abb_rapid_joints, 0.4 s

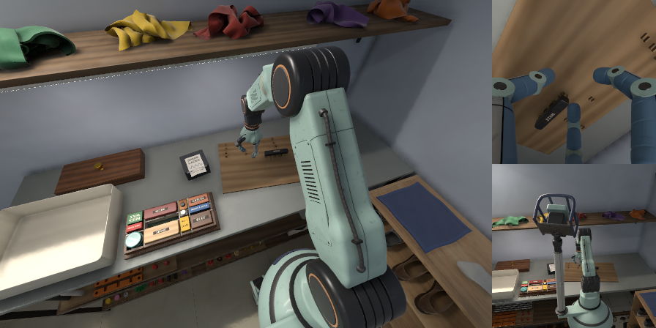R joints 1 41 90 1 44 -3, 560 -12 137, 1 1 -100, 100 2 1, 51, tips 0 -33 146, 29 17 146, -29 16 146. Torso joints 321. Base. Head -19 53. Camera 39 186 765, 57 -19 -80, -32 -95 0
MoveAbsJ [1.4,41.2,89.8,0.6,44.4,-2.9], vmax, fine, tool0;
g_MoveTo 51.0;
Set_thumb [0.0,-33.3,146.2];
Set_index [29.4,16.6,146.3];
Set_middle [-29.0,16.5,146.0];
Set_torso [321.2];
Set_base [0.0,0.0,0.0];
Set_head [-18.5,52.8];

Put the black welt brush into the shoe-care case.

MoveAbsJ [12.2,46.3,79.6,1.2,49.4,-8.0], vmax, fine, tool0;
g_MoveTo 51.4;
Set_thumb [0.0,-33.5,146.3];
Set_index [29.5,16.5,146.1];
Set_middle [-29.4,16.6,146.1];
Set_base [0.0,-0.2,0.0];
